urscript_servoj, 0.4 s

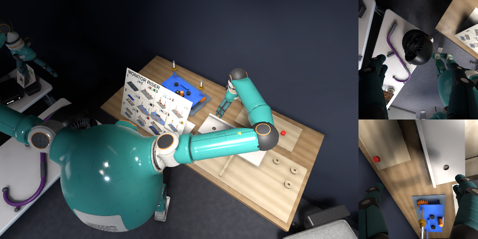R joints 95 109 -85 108 -79 78 63, 395 -487 1009, 10 -5 -99, -72 69 -10, 126, tips 0 -82 141, 12 81 142, -12 81 142. L joints 148 104 -102 104 -61 114 -58, 332 410 1217, -1 -1 -100, 0 -100 1, 126, tips 0 75 145, 12 -74 147, -12 -74 147. Torso joints 467. Base. Camera -261 -330 1876, 53 9 -84, 13 -99 -3
servoj([1.6581, 1.9053, -1.4906, 1.8902, -1.3770, 1.3576, 1.0977]) # right
rq_move(0) # right
set_thumb([0.000, -0.082, 0.141]) # right
set_index([0.012, 0.081, 0.142]) # right
set_middle([-0.012, 0.081, 0.142]) # right
servoj([2.5819, 1.8176, -1.7885, 1.8086, -1.0639, 1.9972, -1.0200]) # left
rq_move(0) # left
set_thumb([0.000, 0.075, 0.145]) # left
set_index([0.012, -0.074, 0.147]) # left
set_middle([-0.012, -0.074, 0.147]) # left
set_torso([0.467])
set_base([0.000, 0.000, 0.0000])

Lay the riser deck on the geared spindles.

servoj([1.6423, 2.1320, -1.7044, 2.0412, -1.4512, 1.1472, 0.7761]) # right
set_thumb([0.000, -0.083, 0.141]) # right
set_index([0.012, 0.082, 0.142]) # right
set_middle([-0.012, 0.082, 0.142]) # right
